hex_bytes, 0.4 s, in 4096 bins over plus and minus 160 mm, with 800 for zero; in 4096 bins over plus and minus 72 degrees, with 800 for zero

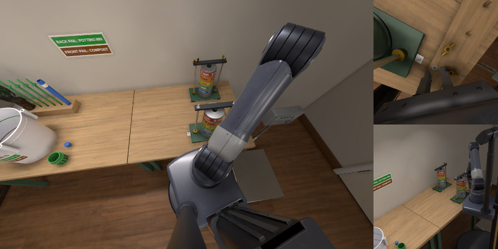R 315 707 392, 0 100 0, 62 0 78, 25. Base. Head -23 61. Camera 1555, 0 87 49, 100 0 0

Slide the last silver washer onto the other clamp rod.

80A7E687A8028007A9C58800800800800800
